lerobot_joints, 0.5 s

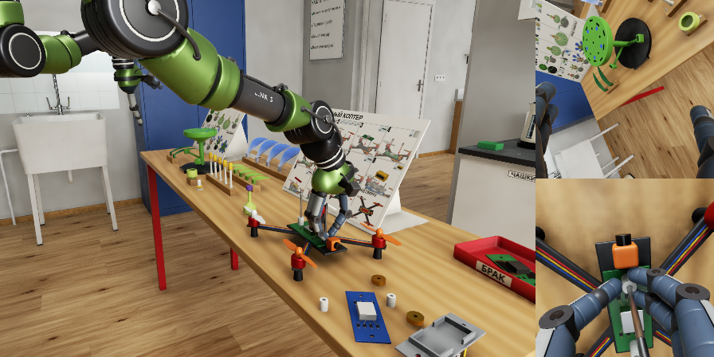R joints -2 15 54 -15 -36 -155, 573 -218 834, -8 2 -100, -97 23 8, 3, tips 0 -11 146, 12 11 147, -12 9 147. L joints 34 0 109 0 -103 0, 482 494 1065, 59 41 -70, -58 -39 -72, 126, tips 0 75 145, 12 -74 147, -12 -74 147. Torso joints 830. Base. Camera 52 -688 1148, 59 76 -27, 79 -62 -1
{"right_j1.pos": -1.9, "right_j2.pos": 15.2, "right_j3.pos": 54.0, "right_j4.pos": -15.3, "right_j5.pos": -35.9, "right_j6.pos": -154.8, "right_grip.pos": 3, "right_thumb_x.pos": 0.0, "right_thumb_y.pos": -10.5, "right_thumb_z.pos": 145.7, "right_index_x.pos": 11.5, "right_index_y.pos": 11.1, "right_index_z.pos": 146.8, "right_middle_x.pos": -11.5, "right_middle_y.pos": 8.6, "right_middle_z.pos": 146.6, "left_j1.pos": 34.3, "left_j2.pos": -0.2, "left_j3.pos": 109.2, "left_j4.pos": -0.2, "left_j5.pos": -103.1, "left_j6.pos": 0.1, "left_grip.pos": 100, "left_thumb_x.pos": 0.0, "left_thumb_y.pos": 75.2, "left_thumb_z.pos": 145.4, "left_index_x.pos": 11.5, "left_index_y.pos": -74.1, "left_index_z.pos": 146.5, "left_middle_x.pos": -11.5, "left_middle_y.pos": -74.1, "left_middle_z.pos": 146.5, "t1.pos": 829.7, "forward.pos": 0.0, "left.pos": 0.0, "turn_left.pos": 0.0}

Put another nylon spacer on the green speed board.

{"right_j1.pos": -1.9, "right_j2.pos": 15.2, "right_j3.pos": 54.0, "right_j4.pos": -15.3, "right_j5.pos": -35.8, "right_j6.pos": -154.8, "right_grip.pos": 24, "right_thumb_x.pos": 0.0, "right_thumb_y.pos": -24.4, "right_thumb_z.pos": 145.3, "right_index_x.pos": 11.5, "right_index_y.pos": 23.2, "right_index_z.pos": 146.4, "right_middle_x.pos": -11.5, "right_middle_y.pos": 23.5, "right_middle_z.pos": 146.4, "left_j1.pos": 34.3, "left_j2.pos": -0.2, "left_j3.pos": 109.2, "left_j4.pos": -0.2, "left_j5.pos": -103.1, "left_j6.pos": 0.1, "left_grip.pos": 100, "left_thumb_x.pos": 0.0, "left_thumb_y.pos": 75.2, "left_thumb_z.pos": 145.4, "left_index_x.pos": 11.5, "left_index_y.pos": -74.1, "left_index_z.pos": 146.5, "left_middle_x.pos": -11.5, "left_middle_y.pos": -74.1, "left_middle_z.pos": 146.5, "t1.pos": 829.7, "forward.pos": 0.1, "left.pos": 0.0, "turn_left.pos": 0.0}
